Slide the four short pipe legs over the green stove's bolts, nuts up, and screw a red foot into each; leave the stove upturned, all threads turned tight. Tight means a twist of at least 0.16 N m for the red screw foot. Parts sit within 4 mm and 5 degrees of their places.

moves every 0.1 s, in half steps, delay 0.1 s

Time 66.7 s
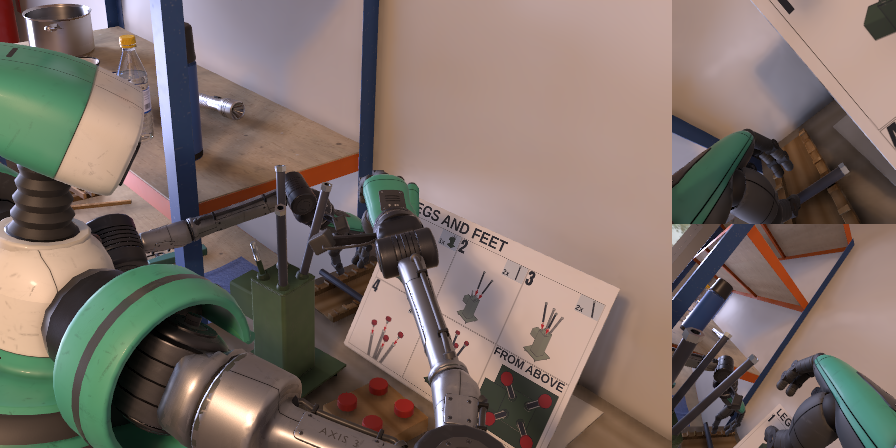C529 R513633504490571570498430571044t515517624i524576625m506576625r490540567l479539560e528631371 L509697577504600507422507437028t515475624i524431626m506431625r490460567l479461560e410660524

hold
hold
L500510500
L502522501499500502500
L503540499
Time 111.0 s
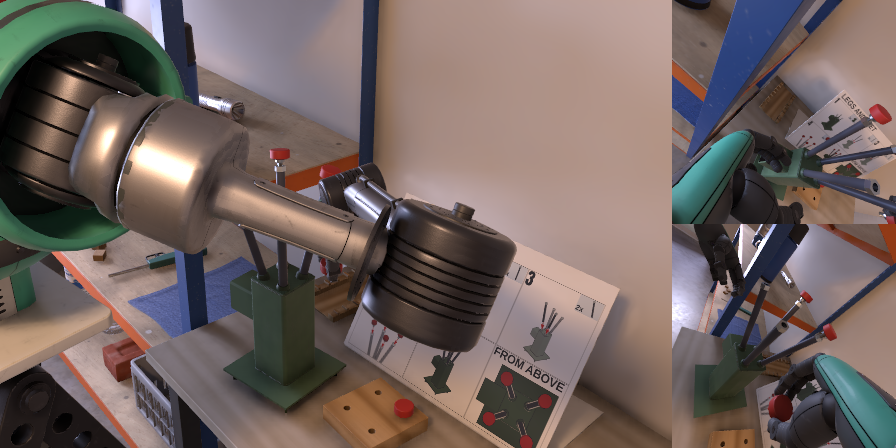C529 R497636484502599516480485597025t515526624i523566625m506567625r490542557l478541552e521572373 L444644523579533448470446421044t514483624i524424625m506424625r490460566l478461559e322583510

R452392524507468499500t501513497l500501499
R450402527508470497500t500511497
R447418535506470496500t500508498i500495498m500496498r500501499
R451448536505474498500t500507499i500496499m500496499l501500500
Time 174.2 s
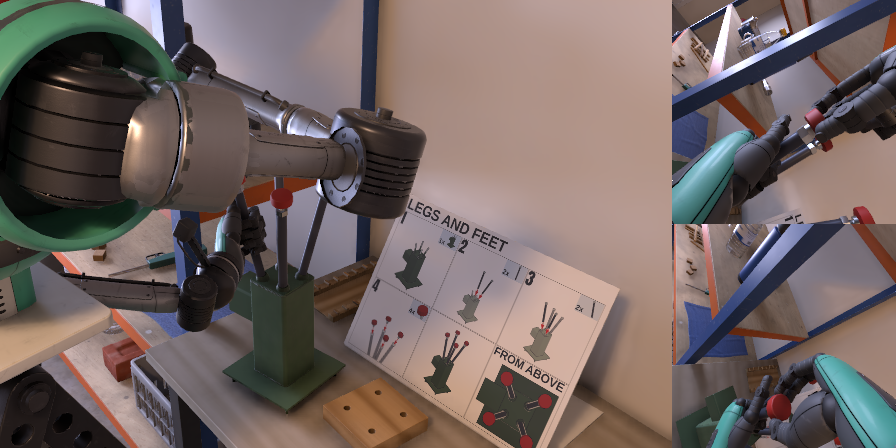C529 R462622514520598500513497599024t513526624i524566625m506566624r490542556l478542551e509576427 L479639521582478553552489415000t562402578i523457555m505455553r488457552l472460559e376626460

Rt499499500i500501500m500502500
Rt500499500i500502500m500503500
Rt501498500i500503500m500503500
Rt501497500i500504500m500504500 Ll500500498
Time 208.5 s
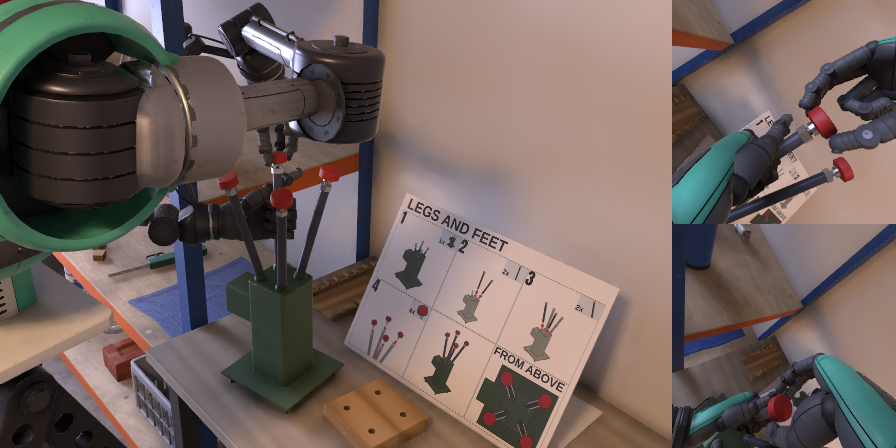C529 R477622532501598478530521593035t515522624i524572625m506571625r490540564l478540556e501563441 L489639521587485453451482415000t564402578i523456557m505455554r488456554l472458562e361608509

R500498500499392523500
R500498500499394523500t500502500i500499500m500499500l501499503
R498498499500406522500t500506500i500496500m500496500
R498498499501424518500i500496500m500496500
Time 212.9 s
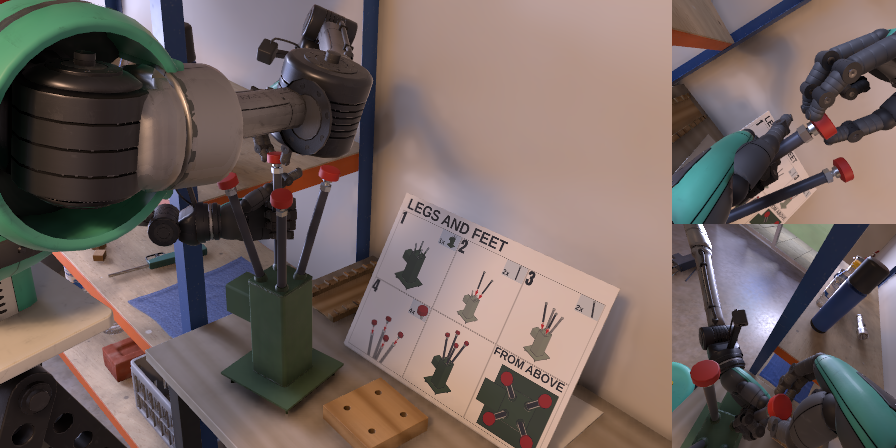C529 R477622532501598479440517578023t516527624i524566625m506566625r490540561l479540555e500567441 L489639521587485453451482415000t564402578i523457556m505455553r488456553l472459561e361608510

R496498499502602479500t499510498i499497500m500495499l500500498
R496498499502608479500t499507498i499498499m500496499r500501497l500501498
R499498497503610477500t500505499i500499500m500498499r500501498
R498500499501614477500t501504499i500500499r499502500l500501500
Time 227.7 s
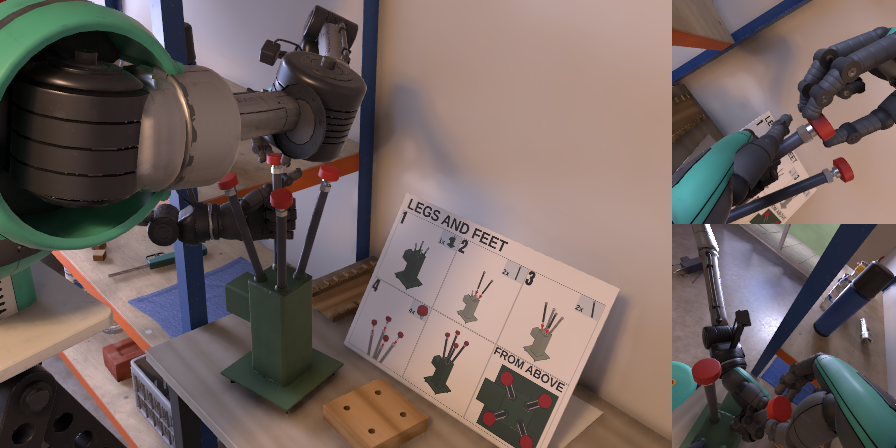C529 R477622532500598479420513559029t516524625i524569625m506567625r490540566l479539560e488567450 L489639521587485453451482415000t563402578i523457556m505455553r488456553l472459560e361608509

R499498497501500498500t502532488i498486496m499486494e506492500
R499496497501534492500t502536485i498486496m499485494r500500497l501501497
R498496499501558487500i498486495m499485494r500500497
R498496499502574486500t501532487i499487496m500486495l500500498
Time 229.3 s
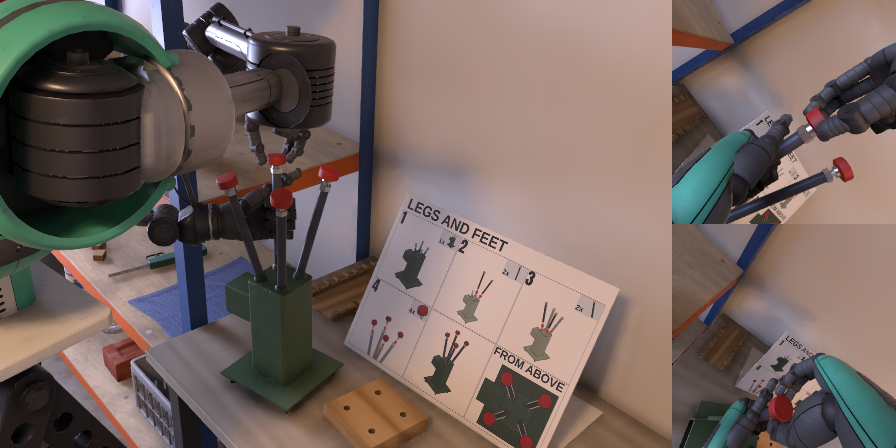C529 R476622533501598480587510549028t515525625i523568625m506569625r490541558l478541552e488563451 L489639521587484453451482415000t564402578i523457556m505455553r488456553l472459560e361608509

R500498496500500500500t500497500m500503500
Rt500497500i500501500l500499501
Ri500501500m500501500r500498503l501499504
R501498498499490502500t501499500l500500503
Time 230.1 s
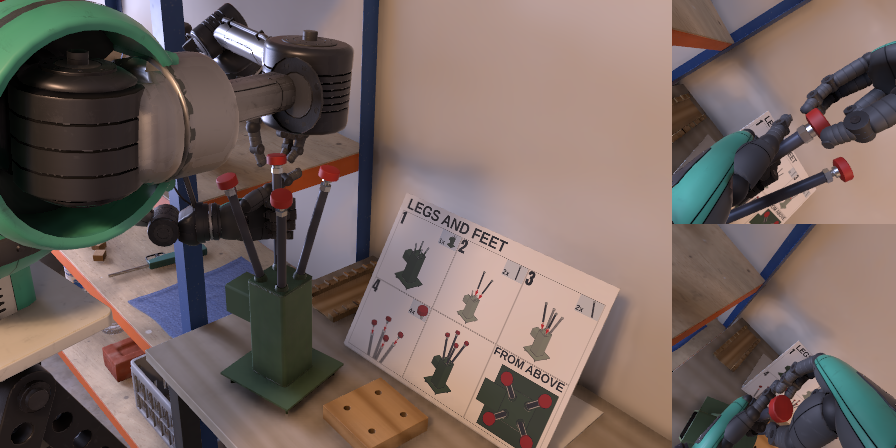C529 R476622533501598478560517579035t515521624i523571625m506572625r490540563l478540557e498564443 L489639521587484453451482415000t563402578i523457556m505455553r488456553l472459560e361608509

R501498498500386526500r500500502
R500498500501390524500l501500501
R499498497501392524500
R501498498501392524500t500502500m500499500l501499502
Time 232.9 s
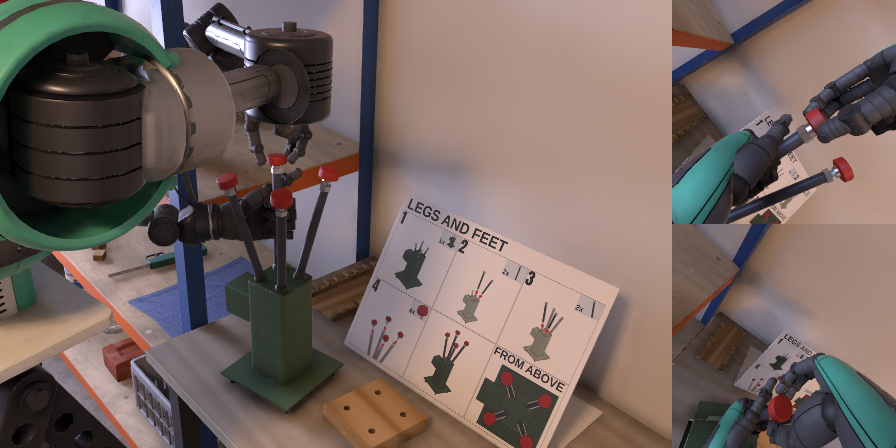C529 R477622533500598480587510548034t514522624i524570625m506572625r491541558l478541552e488562451 L489639521587485453451482415000t563402578i523457556m505455553r488456553l472459560e361608509

R499500497500462506500i500501500r500500505l500499503
R499498497498420516500l500500503e566494455
R501498496499390523500r499501503l500500503
R501496496500382526500l500500502
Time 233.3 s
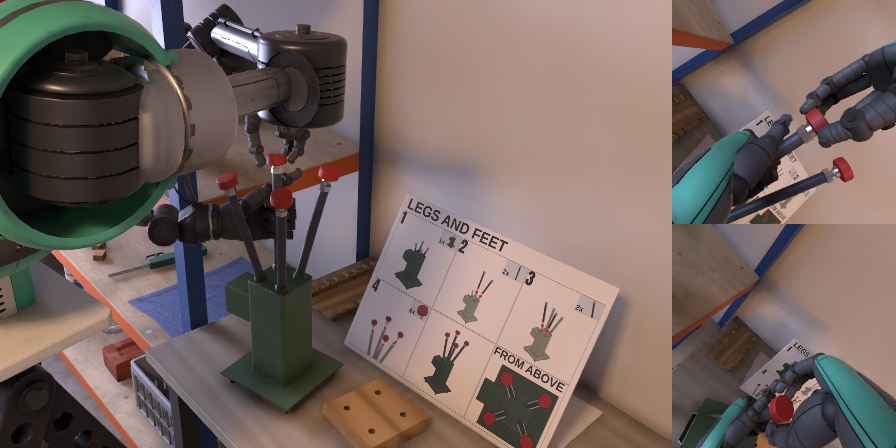C529 R476622533501598478565516575035t515521624i523571625m506572625r491540563l478540557e497561445 L489639521587484453451482415000t563402578i523457556m505455553r488456553l472459560e361608509

R501498496500384526500r500500502l500500502
R501496498501388524500i500501501m500499500r500500502l501499502
R501498498501392524500t500505500i500497501m500495500
R501498498499396523500i500496500m500495500
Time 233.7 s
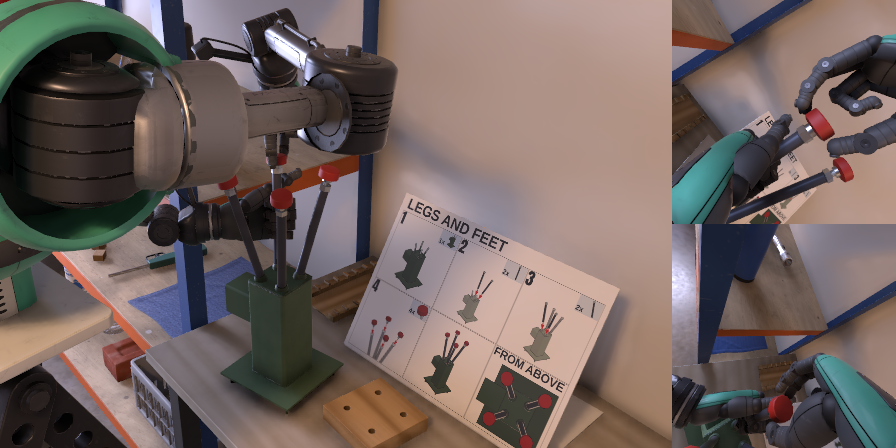C529 R476622532501598478490522597035t515521624i524572626m506571625r490540566l479539559e503566438 L489639521587484453451482415000t563402578i523457556m505455553r488456553l472459560e361608509

R501498498501414520500t500505500i500495500m500496500
Rt500506499i500496499m500497499l500500499e483502515
R501498498503506499500t501520494i499490497m500491496r500500497l500500498
R501498498501556487500t502531488i498486495m499486494l501500497
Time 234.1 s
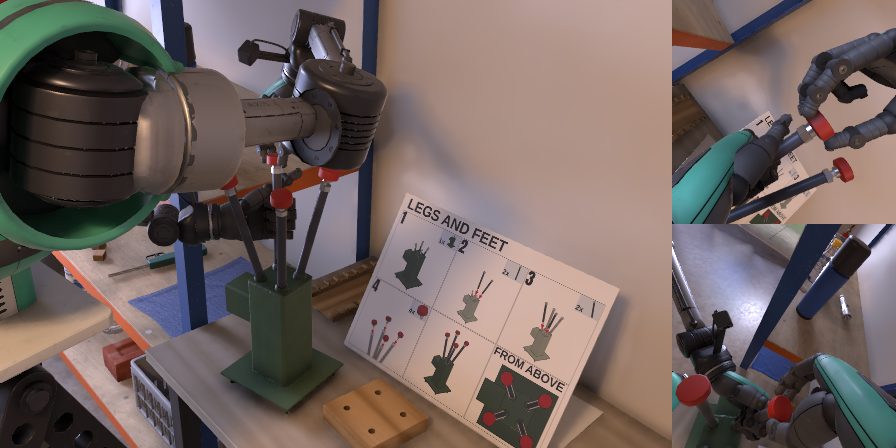C529 R477622532501598479445518581027t516525625i523566625m506567625r490540566l479539560e500569441 L489639521587484453451482415000t563402578i523457556m505455553r488456553l472459560e361608509

R499498497501590481500t501527490i498489496m499488495r500500497
R498498499503608477500t502526491i498489497m499487495r500500497l501501497e512488492
R502498501503614475500t504524492i499490497r500500497
R502498501502616475500t506521493i499492498m500489496r500500497l500500498
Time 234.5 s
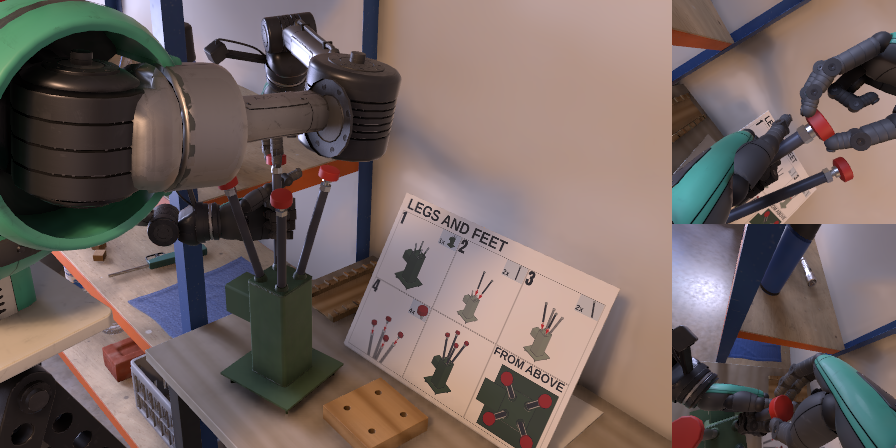C529 R476622532501598479504521598023t512527624i523564624m506567625r490540562l479539556e503565439 L489639521587484453451482415000t563402578i523457556m505455553r488456553l472459559e362608510

R504498501502616475500t506514497i499496499m500493498l500500499
R503498499502616475500t503504500i499499500m500498500r500500501l500500501
R501498498501606477500t501500500i499501500m499500500
R499498497500568483500t502500500i499501500m500502500e441492539
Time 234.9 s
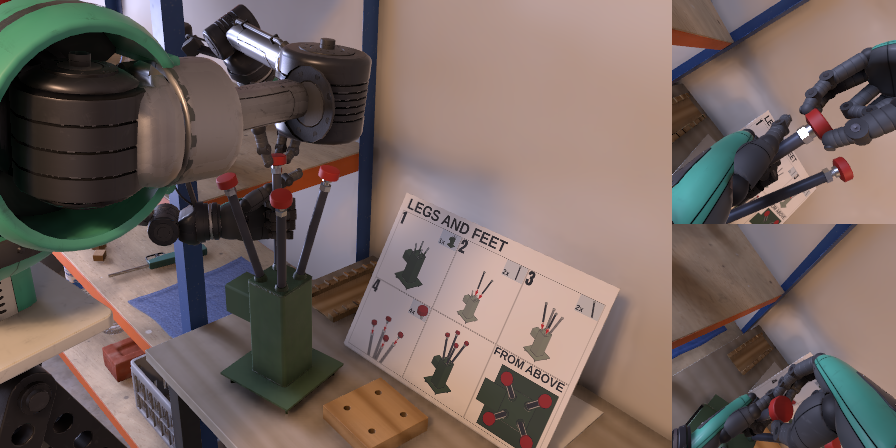C529 R477622533500598479575514565025t509526624i524565625m506567625r490540561l479540555e491564449 L489639521587485453450482415000t563402578i523457556m505455553r488456553l472459559e361608510

Rt502499500i499501500m500502500
Rt501498500i500502500m500502500
R500500496500500500500t501497500i500503500m500503500
Ri500503499
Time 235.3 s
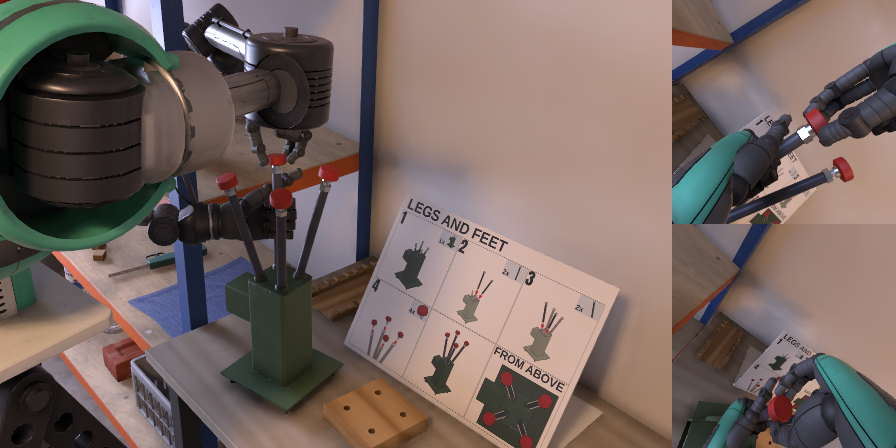C529 R477622533501598479587509548029t511524624i523567625m506569625r490540561l479540556e488563451 L489639521587485453451482415000t563402578i523457556m505455553r488456553l472459559e361608510

Rt501498500m500501500
R498498499500472506500t502499500i500501500r500500502l500500502
R498498499498428516500t503500500i500501501
R501498496499394523500i500502501m500501500r500500503
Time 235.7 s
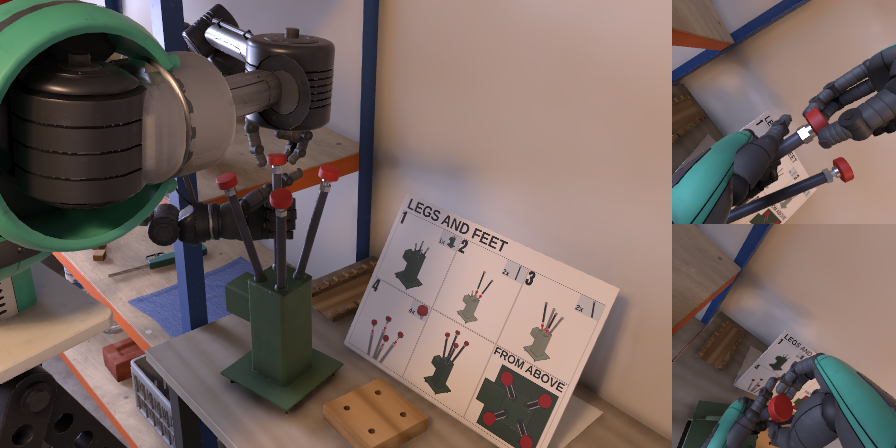C529 R477622533501598479580512558034t513522624i523570624m506571625r490540563l479539557e492564448 L489639521587485453451482415000t563402578i523457556m505455553r488456553l472459559e361608510

R502498494500382526500l500500502e571510440
R500496496500384526500r500500502
R499496497501388524500 Ll500500498
R498498499501390524500
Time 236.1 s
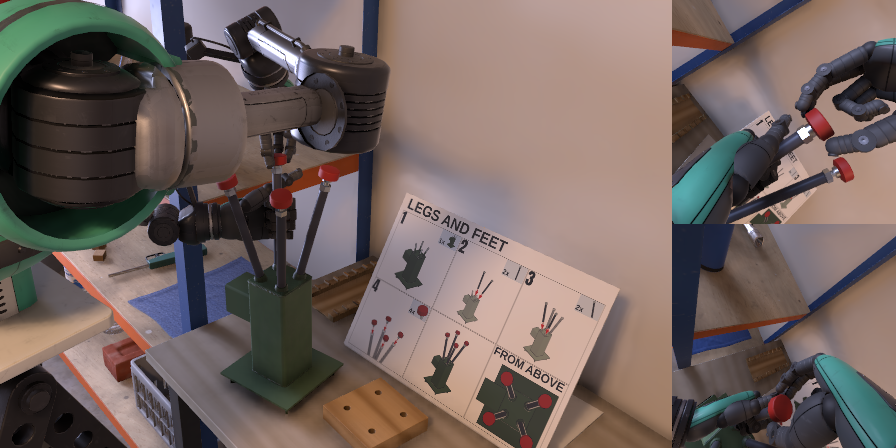C529 R477622532501598478513522597035t514522624i523572625m506572625r490540565l478539559e503566438 L489639521587485453451482415000t563402578i523457556m505455553r488456553l472459559e361608509

R501498498501392524500
R500498500501398524500t501503500i500497500m501496500
R501500498501414520500t501505500i500496500m501495500
R498500499500430515500i500496500m500495500
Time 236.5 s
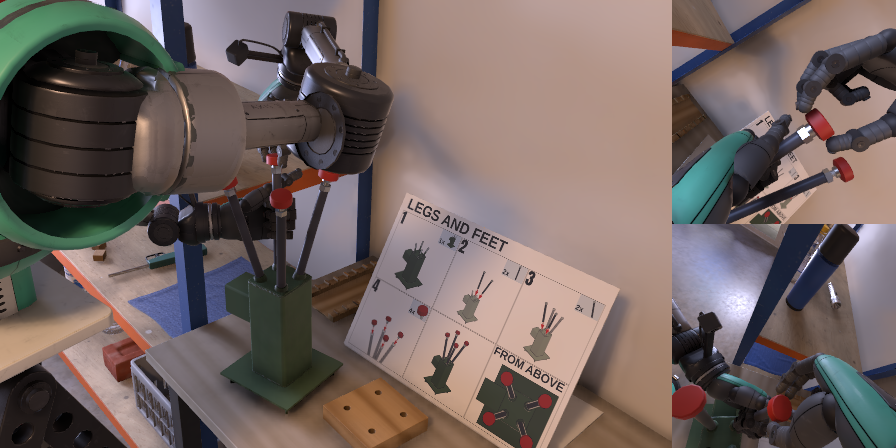C529 R477622533501598479443518580031t515523624i523570625m506570625r490540566l478539559e497570442 L489639521587485453451482415000t563402578i523457556m505455553r488456553l472459559e361608509

R499498497499438513500t500501500i501500500m500499500
R498498499500450511500t500513497i500496499m499495498r500500499l501500499
Rt502527491i499489497m499489495r500500497l501500497
R498498499501506498500t503536485i498484495m499485493e514494493
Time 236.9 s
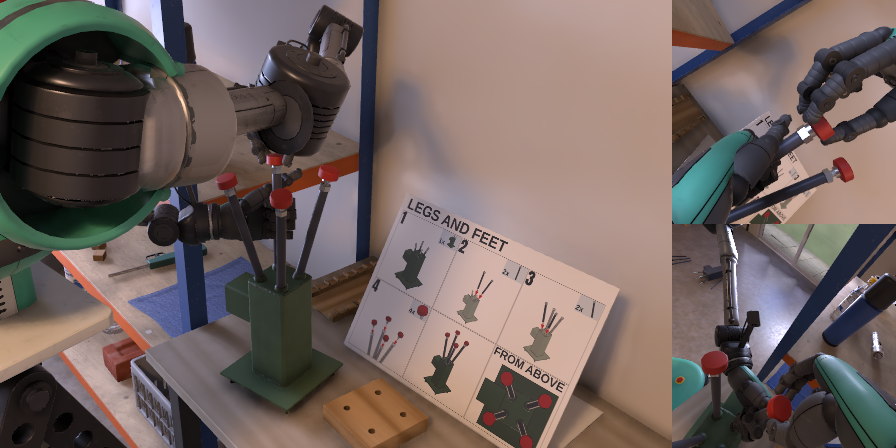C529 R477622532500598479416511552025t516526624i524566625m506566625r490540565l479539558e486567451 L489639521587485453451482415000t563402578i523457556m505455553r488456553l472459559e361608509

R498496499500540489500t502533486i498487495m500487494r500500497l500500498
R498496499502564486500t502533487i498486495m500486494r500500497l500500498
R498496499502578484500t502529489i498488496m500487495l500500498 Lr499499497
R498496499503590482500t504524492i498491498m500489497r500500497l501501498
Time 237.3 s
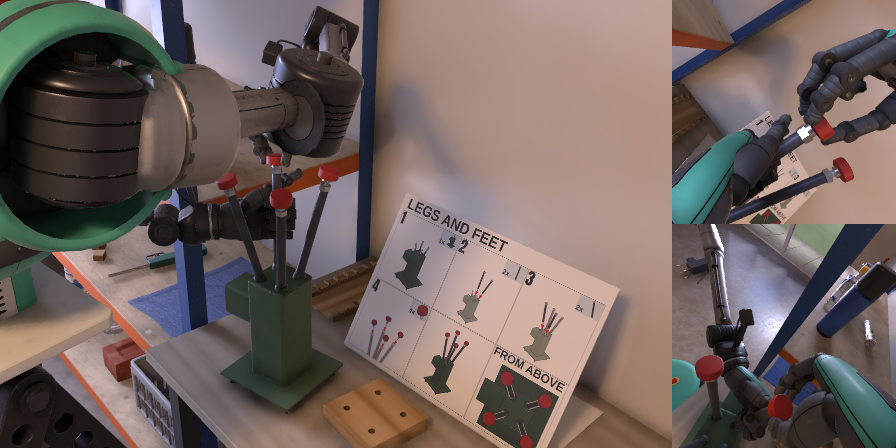C529 R477622532501598479435517574023t513527624i524564624m506566624r490540561l479540555e499568442 L489639521587485453451482415000t562402578i523457556m505455553r488456552l472459559e361608510

R499498502502600479500t506517495i498495499m500492498l500501498
R499498502503608477500t509511498i499498500m499495499r500501497l500501498
R497498501503612475500t510507499i499500500m499497499l500500498
R496498500503614475500t509505500l500501499
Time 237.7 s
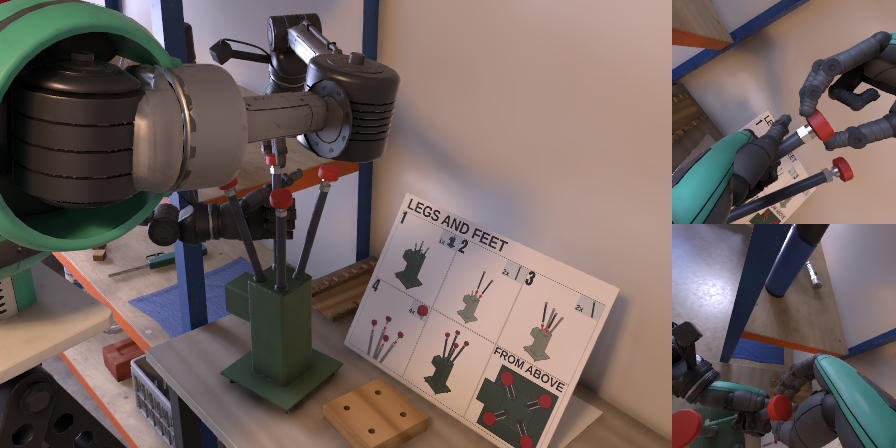C529 R477622532501598478498522598024t510527624i524566625m506565625r491540558l479541552e503564439 L489639521587484453450482415000t562402578i523457555m505456553r487457552l472459558e361608510

R494498500503616475500t506504500i499499500m500499500r499501500
R496498500502616473500t500502500i500499500m500499500
R496498499502614473500t496501499i501500500m500499500r500500501l500499501
R498498499502582479500t497500499i501501500m500500499r501499500
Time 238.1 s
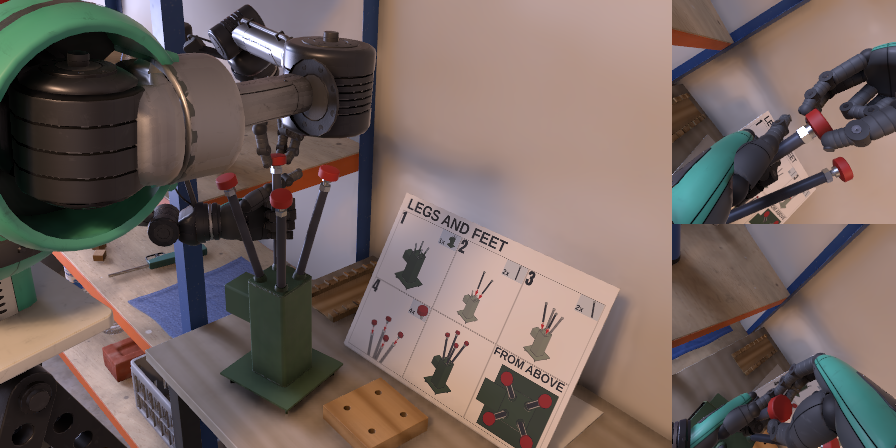C529 R477622533500598478571515569026t513525625i524566625m506567626r490541557l478542552e492562448 L489639521587484453450482415000t562402578i523457556m505456553r487457552l472459558e362608510

R499498497502540490500t499499499i500503500m500500499
Rt500498500i500503500m500501499
R500498496t500496500i500504500m500503500
Rt500497500i500502500
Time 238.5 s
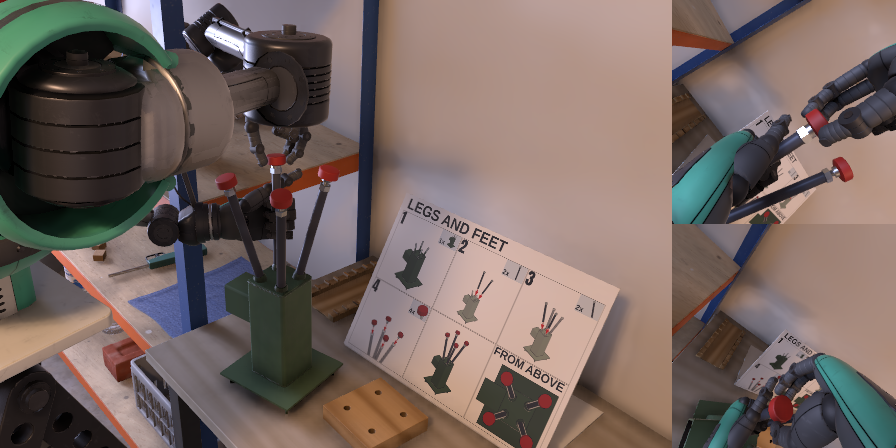C529 R477622533500598479587510548030t511524624i524569625m506569625r491540557l478540553e487563451 L489639521587484453451482415000t562402578i523457556m505456553r487457552l472459558e361608509

R498498499501482503500t501498500r500500502l501500501e516492492
R500498500499440513500t503500500i500501500m500501500l500500502
R501498496498402521500t503500501r499500504l501498503
R502498494498386525500t503500501r499499504l501498503e577504436
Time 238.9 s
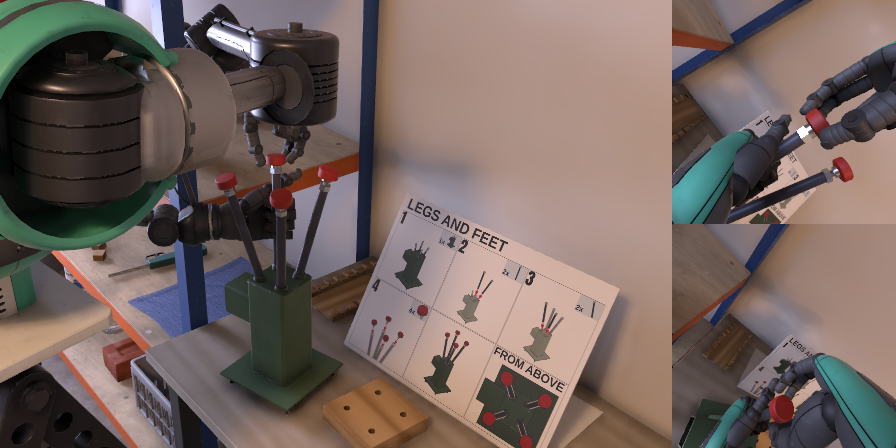C529 R476622533501598478572515568035t512521624i524571625m506571625r491540559l478540554e495562446 L489639521587484453451482415000t562402578i523457556m505456553r487457552l472459558e362608509

R502498494501384524500l501498503
R501496498501386524500t501501500r500500502l500500502
R500498500501390524500r500500502
R500498500501394524500r500500502l500500501
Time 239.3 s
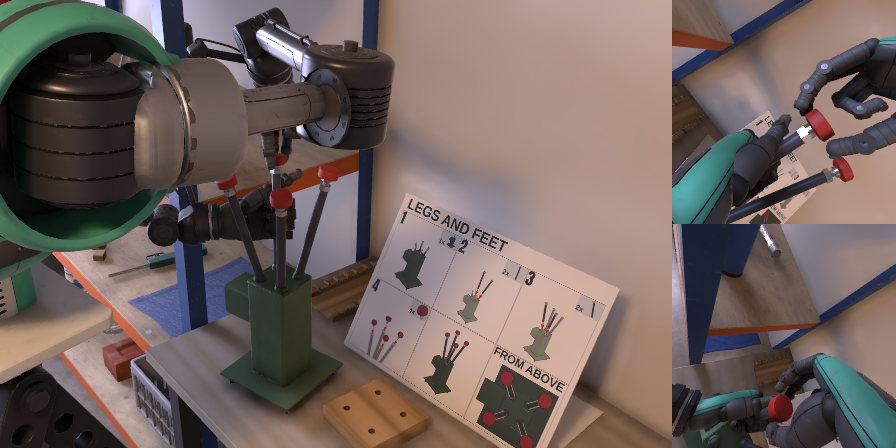C529 R476622532502598478499522598035t514521625i524572625m506571625r490539563l479538558e503565438 L489639521587484453451482415000t562402578i523457556m505456553r487457552l472459558e361608509

R501498498501398524500t500502500i500499500m500499500r500501502l500501502
R501498498500410522500t500505500i500495500m500495500
R501498498500426517500t500505500
R499500497499436513500t500502500i499500500m500499500
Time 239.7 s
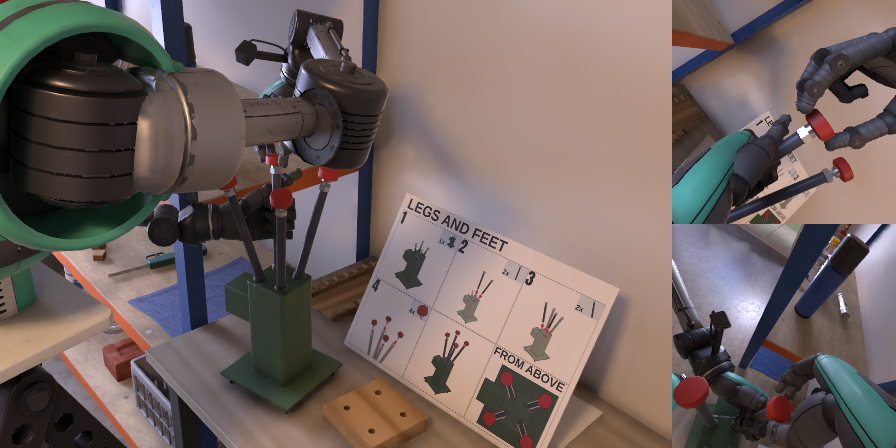C529 R477622533501598479437517575029t515524625i524569625m506568625r490540566l479539560e496569444 L489639521587484453451482415000t562402578i523457556m505456553r487457552l472459558e361608509

R499500497500442511500t501513496i499496498m500496498r500500499l500500499
R499498497501464507500t502524492i498491497m500492496r500500497l501500497e453480537
R498498499502494501500t502530489i498487497m500488495
R498496499501532492500t502534486i498486496m499486494r500500497l501500497
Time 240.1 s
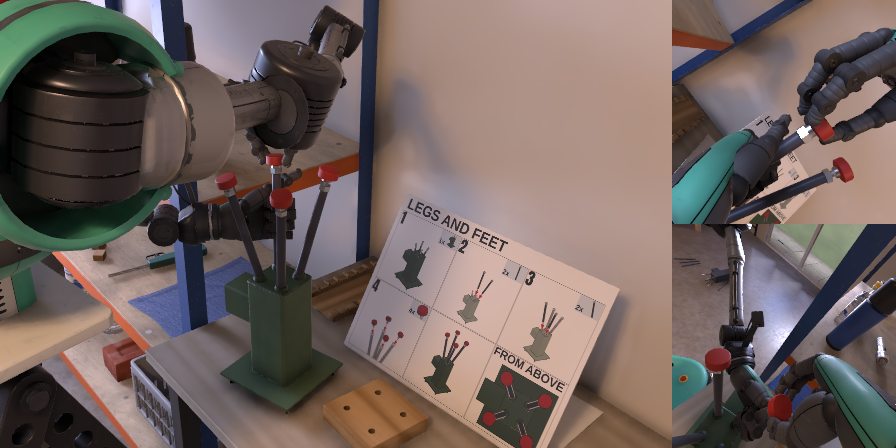C529 R477622532501598479415512552024t516527624i523566624m506566624r490540564l479539558e487567450 L489639521587484453451482415000t562402578i523457556m505456553r487457552l472459558e361608509

R498496499501558487500i499485495r500500497
R498496499502572486500t503531488i499488496m499488495l500500498e570500444
R498496499500586483500t504526490i499491497m500490496r500500497l500500498
R497498501502598479500t506521493i498494498m500493497l500500498
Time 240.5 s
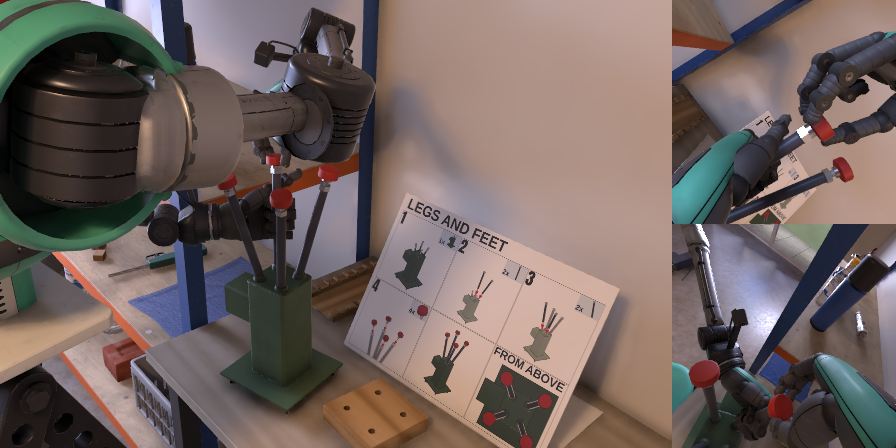C529 R477622532501598479442518579023t512528624i524565624m505566624r490540561l479539555e501567440 L489639521587484453451482415000t562401578i523457556m505456553r487457552l472459558e361608510

R499498502503606477500t508514496i498497499m500496498r500501497l500501498e526480478
R500498500503610475500t509511498i498499500m500497499l500501498e503494499
R500498500503614475500t509509498i499500500 Ll500500499
R496498500503616475500t509512497i499495499m500496499r499501499l500501499
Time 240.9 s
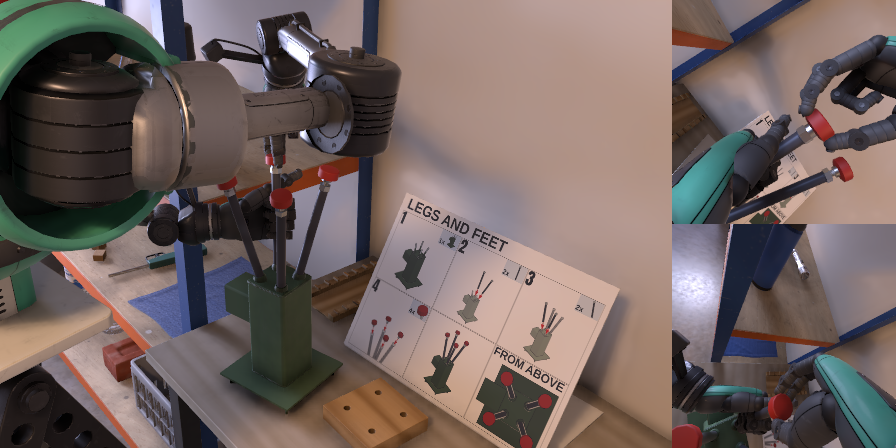C529 R477623532501598478512522597024t511528623i524568625m506566624r490541557l479540552e503565439 L489639521587484453450482415000t562401578i523457555m505456553r487457552l472459558e361608510

R495498502502616475500t505506499i500497499m500499500r500501500
R495498502502616473500t499500500i500499500m500501500r500500501l500500501e421490563
R492498503503592477500t501498500i500501500m500503500r500499501l500499501 Ll500500498
R496498500502552486500t502498500i500502500m500503500
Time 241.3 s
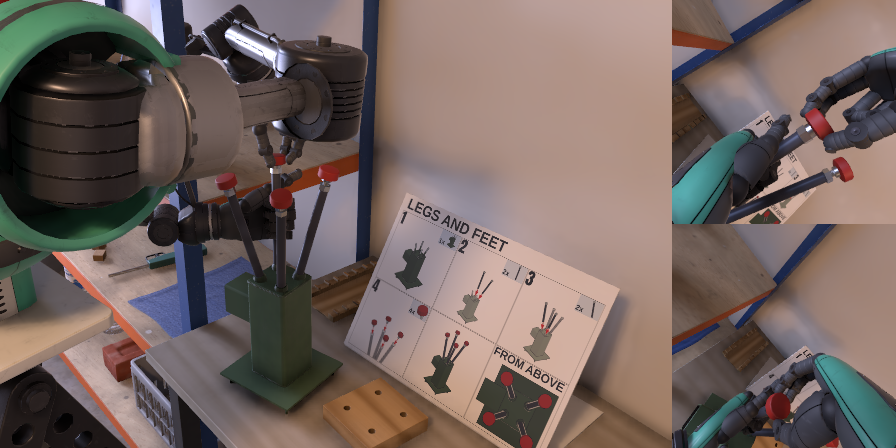C529 R477623532500598479579513559025t509527623i524568625m506567624r490541558l478541552e490563450 L489639521587484453451482415000t562401578i523457556m505456553r487457552l472460558e362608510

R499498497t502498500i500502500m500502500
Rt501498500i500502500m500502500
Ri499500500
Rt501497500i500501500r500500502l501500502
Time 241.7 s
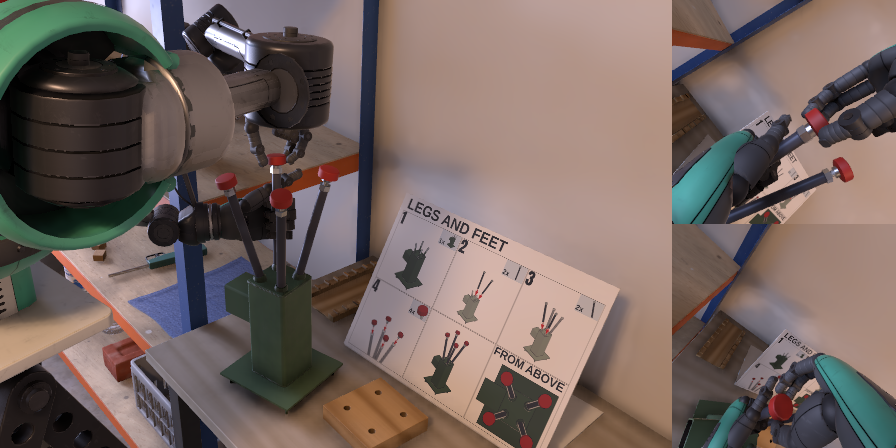C529 R477622532500598479587510548030t511525623i524570625m506570624r490541558l478540553e488563451 L489639521587484453451482415000t562401578i523457556m505456553r487457552l472460558e361608509

Rt503497501m500500501r500500504l501498503
R499498497500476504500t503498501l501498503
R499498497500432515500r500500502l501499503
R501498496500398522500t501500500i500501500r500500502l500500502e579500443
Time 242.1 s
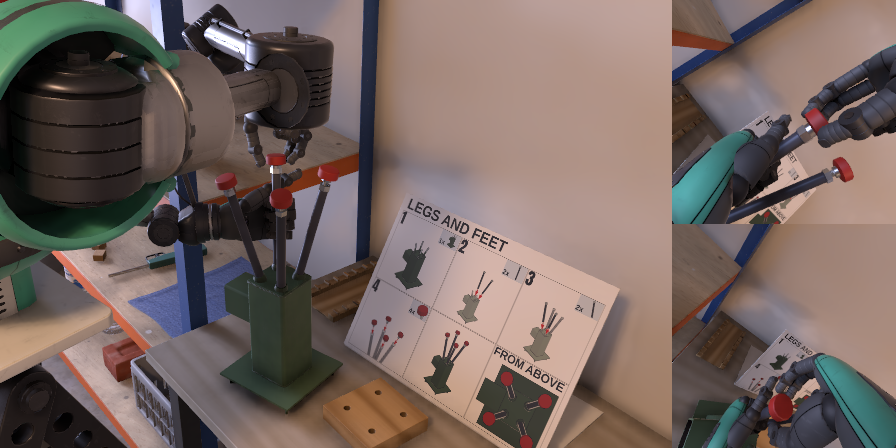C529 R476622533501598479585511552034t513522624i524571625m506571625r490540561l479539556e489563450 L489639521587484453451482415000t562401578i523457556m505456553r487457552l472460558e361608509

R504498495498384525500t501500500m500501500r500500502
R501496496500382526500r500500502l500500502
R501498498501386524500r500500502
R501498498501390524500r500500502
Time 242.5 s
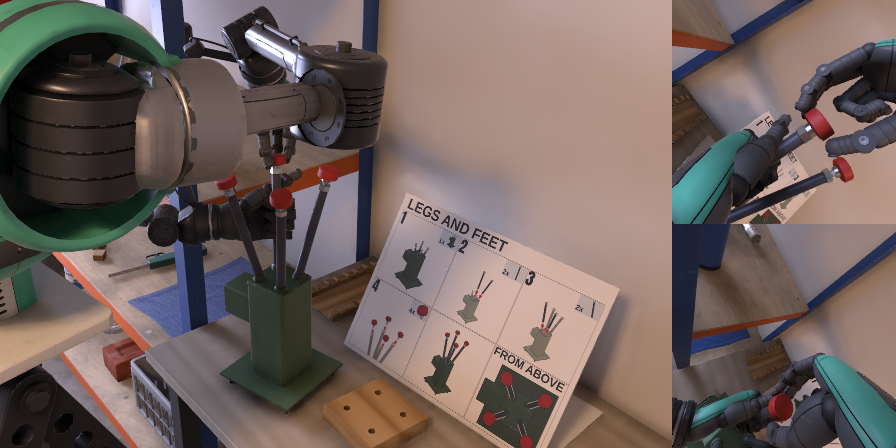C529 R476622532501598478514521597035t515522624i524572625m506572625r490540564l479538558e503566438 L489639521587484453451482415000t562401578i523457556m505456553r487457552l472460558e361608509

R503498499499392523500l500501501
R501498498501396524500t500503500i500498500m500497500
R499498497500412522500t500505500i500497500m500496500
R501500498500428517500i500497500m500496500
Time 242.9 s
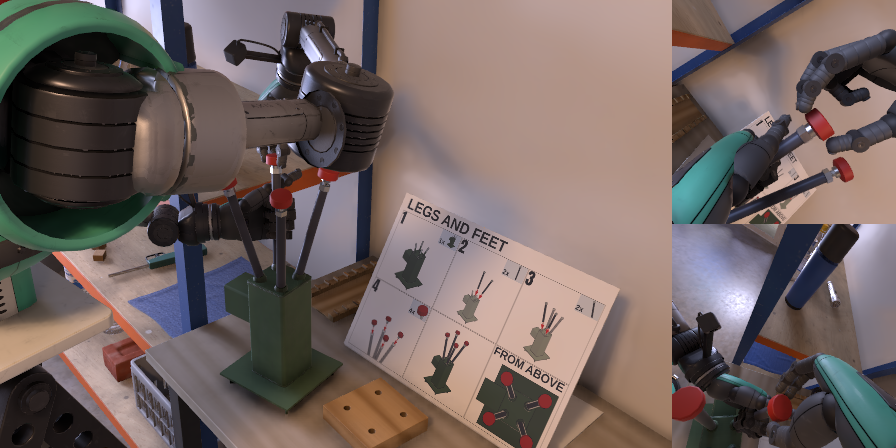C529 R477622532501598479444518581032t515523624i524571625m506570625r490540566l479539560e498570442 L489639521587484453451482415000t562401578i523457556m505456553r487457552l472460558e361608509

R501500498499436513500t500503500i500497500m500497500e433480553
R498498499500448511500i499500500m501500500
R498498499500476504500t501517496i499494499m500493498r500500499l500500498
R500498500501510498500t503532488i498487496m500486494r500500497
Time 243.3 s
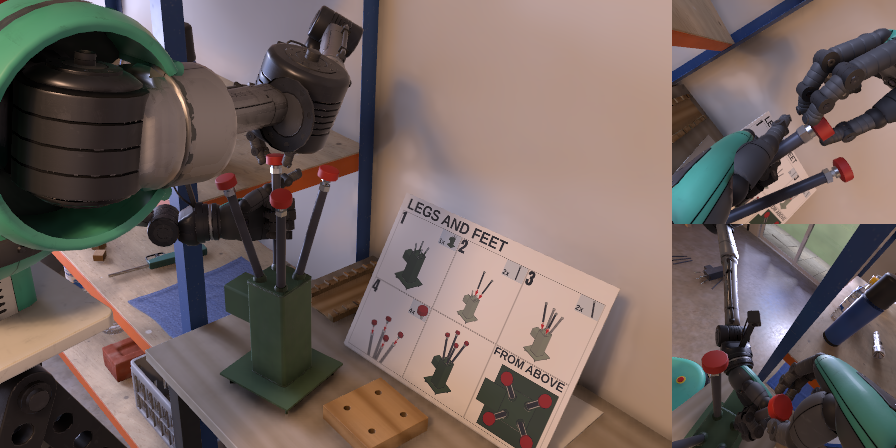C529 R477622532500598479415512552028t515525625i523568625m506568625r490540566l479539560e486566451 L489639521587484453451482415000t562401578i523457556m505456553r487457552l472460558e361608509

R503498499502542490500t504538484i498484495m499484493l501500497
R501498498502562486500t503533487i499488496m499487494r500500497e576506446
R498498499502574484500t504530489m499486495r500500497l501501498
R499498502503588482500t506524492i498491498m500489496r500500497l501501498
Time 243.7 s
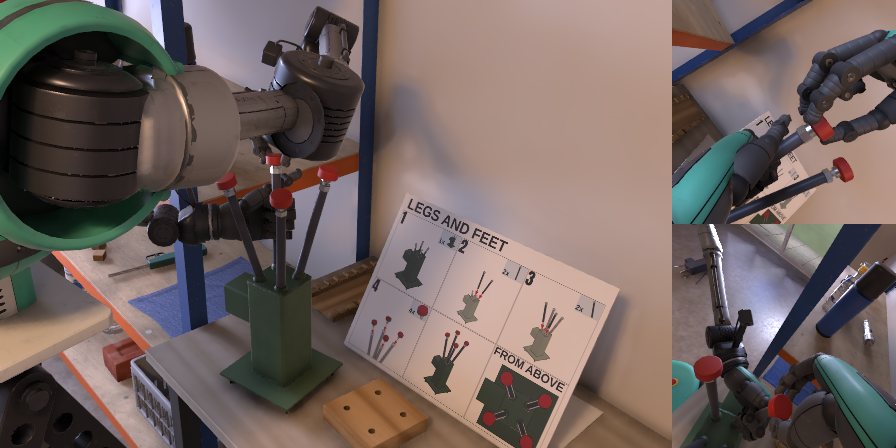C529 R477622532501598478430516570023t513528624i524565624m506566624r490540563l479539557e495568445 L489639521587484453451482415000t562401578i523457556m505456553r487457552l472460558e361608510

R499498502504600480500t508517495i498495499m500492498r500500497l500500498
R500498500503608477500t509512498i499499500m500495499r500500497l500500498
R500498500503612475500t510508499i499500500m499497499l500500498 Lr500499497
R496498500503614475500t509506500i499499500m500499500r499501498l500501498
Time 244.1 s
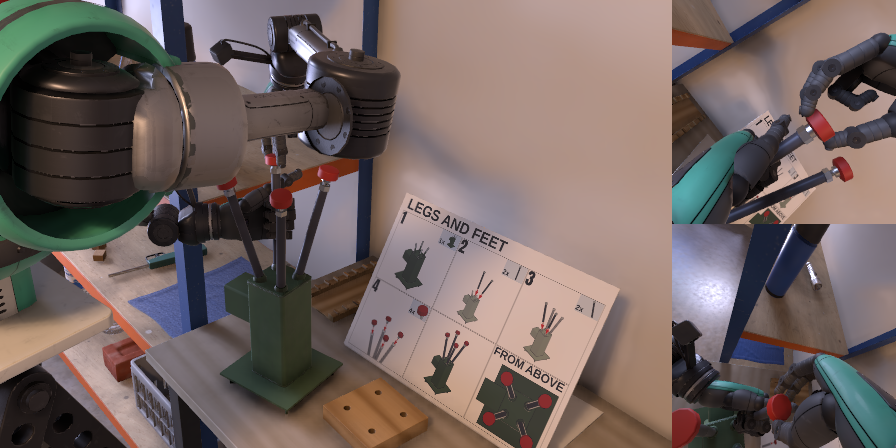C529 R477622532501598478498522598023t510528624i524567625m506564625r490540559l479540553e503563439 L489639521587484453450482415000t562401578i523457555m505456552r487457551l472460557e361608510

R491498501503616475500t507503500i499499500r500501499l500501499
R488498502503618475500t503502500i500499500r500500501l500500501
R493498501504614474500t499501500i501500500e414518563
R496498500502582479500t499501499i501501500m500500499
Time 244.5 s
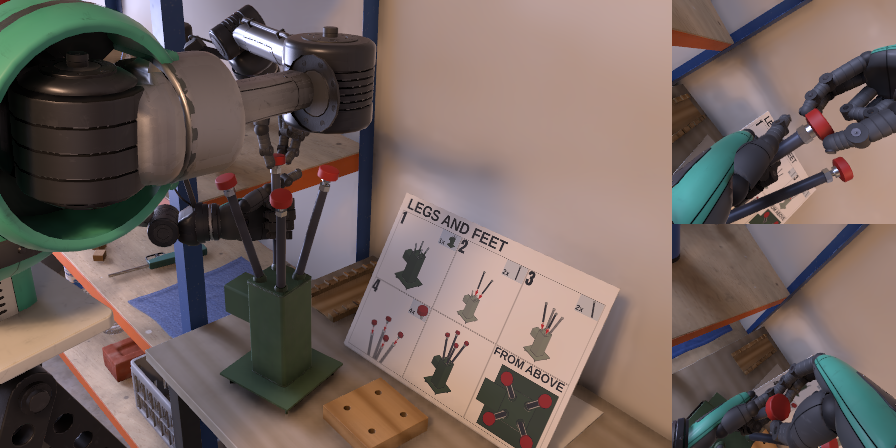C529 R477622532500598478563517576026t511525625i524567625m506566625r490541558l479541552e496561445 L489639521587484453451482415000t562401578i523457555m505456552r487457551l472460557e361608510

Rt500500499i500503500m500500499
R501498498501510496500t501499499i500503500m500501499
Rt501496500i500505500m500503500
Rt504496500i500503500m500504500r500500502l501499502
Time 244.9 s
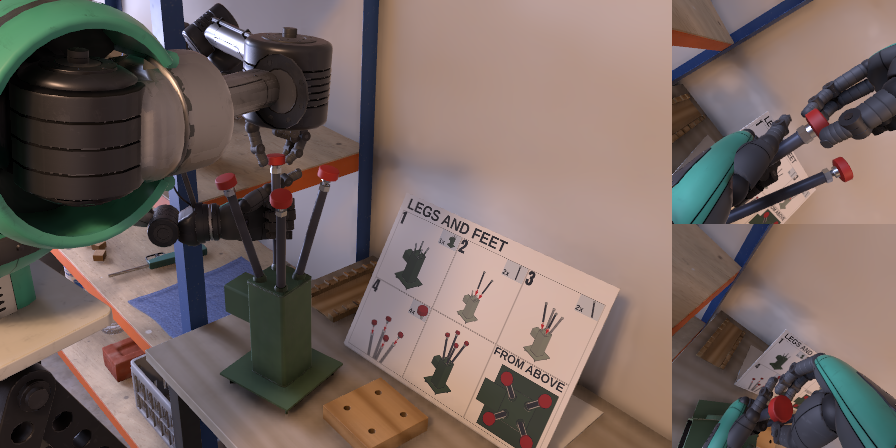C529 R477622533500598479587510548030t509524624i524570625m507568625r490540559l478540553e487563451 L489639521587484453451482415000t562401578i523457556m505456553r487457551l472460557e362608509

Ri500501500r500500504l500499504
Rt503500500
Rt502501500r500500503l500500504
Rl500500502
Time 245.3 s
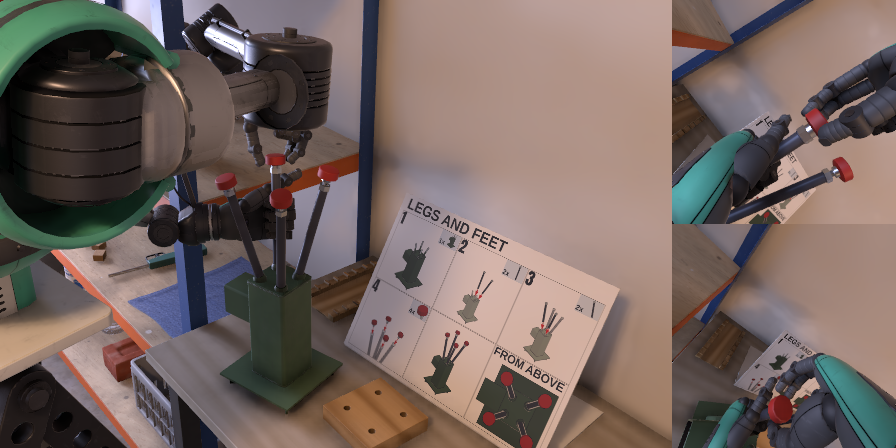C529 R477622533501598479587510548035t513521624i524572625m507572625r490540563l478539557e487563451 L489639521587484453451482415000t562401578i523457556m505456553r487457551l472460557e362608509

Rr500500502
R501498498r500500502l500500501
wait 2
R501500498500454511500
R501500498499408519500
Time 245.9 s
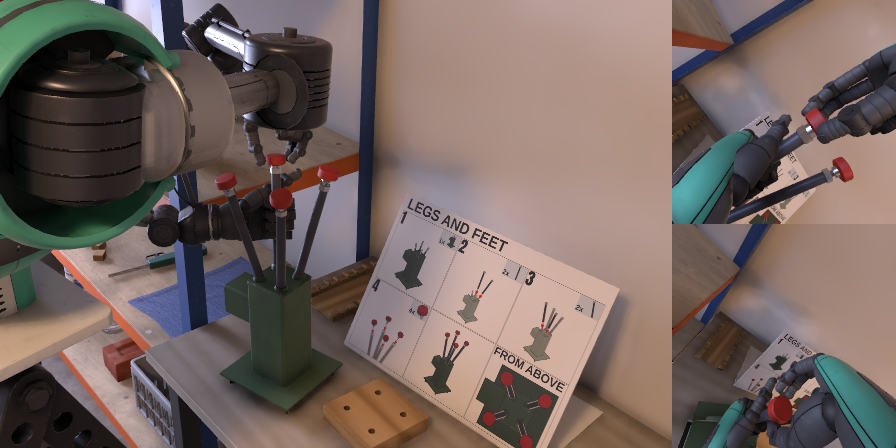C529 R476622533501598479582512556035t514522624i524572625m507572625r490540566l478539560e489564450 L489639521587484453451482415000t562401578i523457556m505456553r487457551l472460557e362608509

R504498495499384523500
R502498494498382525500t501502500i499498500m500498500e564508444
R501498496500386526500t501504500i499496500m500496500
R501496498501392524500i500496500
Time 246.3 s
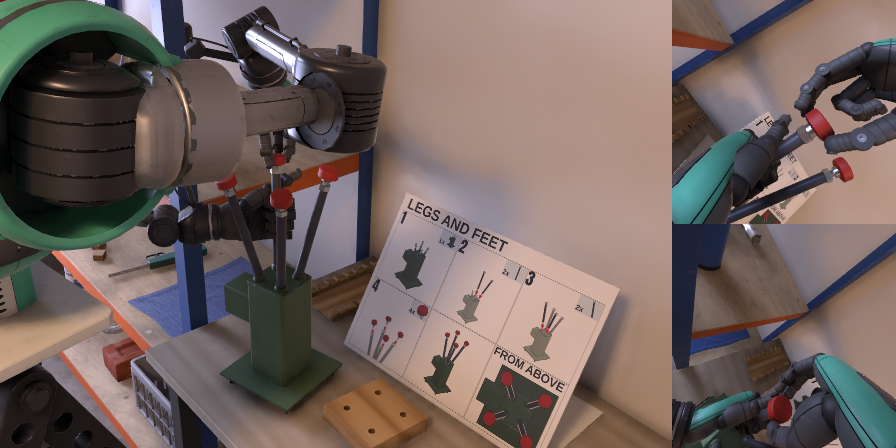C529 R477623532501598478515522597032t515523624i524570625m507570625r490540566l478539560e502565439 L489639521587484453451482415000t562401578i523457556m505456553r487457551l472460557e361608509

R499496497502426516500t500498500i500496500m500496500
Rt500501500i500499500m499500500
R500498496501498503500t501514497i499494498m499494498r500500499l501500499
R500500496500510500500t502531490i498487496m499488495r500500497l501500497
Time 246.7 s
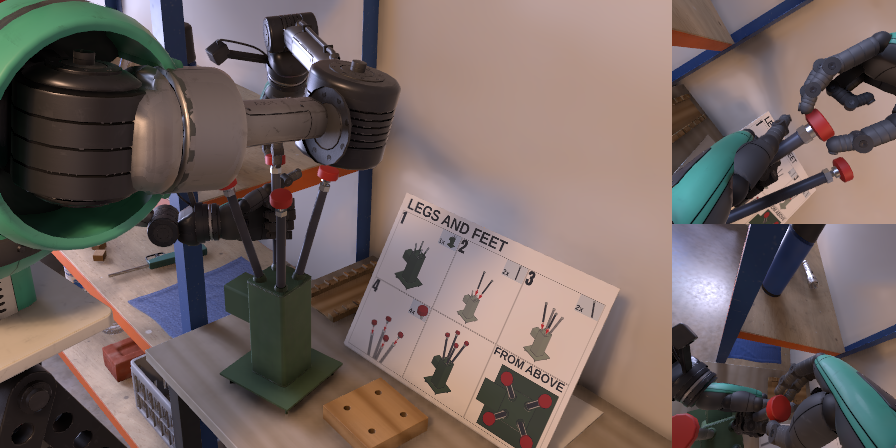C529 R477622532501598479482521596026t516525624i523566625m506566624r490540565l479539560e503568438 L489639521587484453451482415000t562401578i523457556m505456553r487457551l472460557e361608509

R499500497500534494500t505541481i497480492m499481491
R498498499501562487500m500482492r500500497l501500497
R500498500500582483500t506540482i498479493m500481492r500500497e489474517
R502498501501588481500t508539482i498480493l500500498
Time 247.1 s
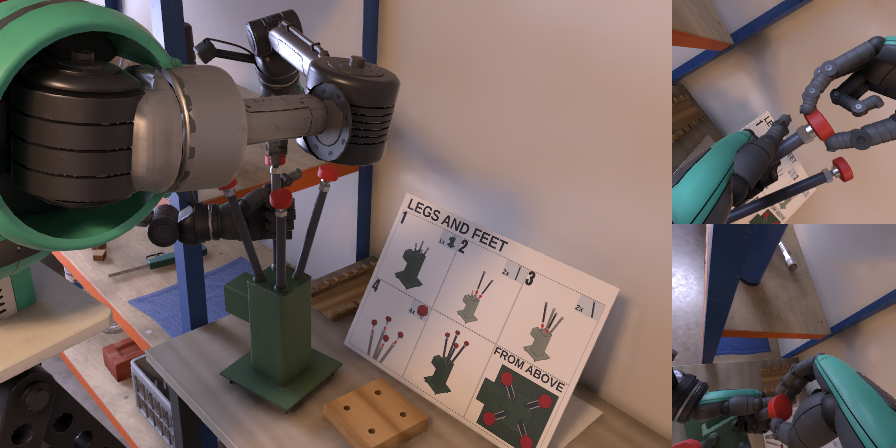C529 R476622532500598479518521596022t510528623i524564624m506566624r491540561l479539556e503565439 L489639521587484453451482415000t562401578i523457555m505456553r487457551l472460557e362608510

R503500499501590481500t511536484i497484494m499483493r499500497l500500498
R503498499501588481500t514530489i497490497m499486495l500500498
R503498497502562486500t517522493i498494498m499490496r500501497l500501498
R503498497499530491500t518517496i499497499m499492498l500501498
